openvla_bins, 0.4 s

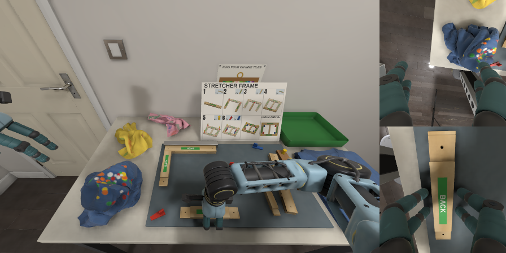R 68 290 472, -1 75 66, 1 -66 75, 46, tips 18 -31 131, 19 31 131, -19 30 131, -19 -31 131. L -417 68 336, 0 75 66, 99 -9 11, 112, tips 19 66 131, 19 -66 131, -19 -66 131, -19 66 131. Base. Camera 1356, 0 -75 -66

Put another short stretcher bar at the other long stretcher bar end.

128 128 128 128 128 128 82 128 131 128 128 124 128 128 124 128 128 132 128 128 128 128 128 128 128 255 128 128 128 128 128 128 128 128 128 128 128 128 128 128 128
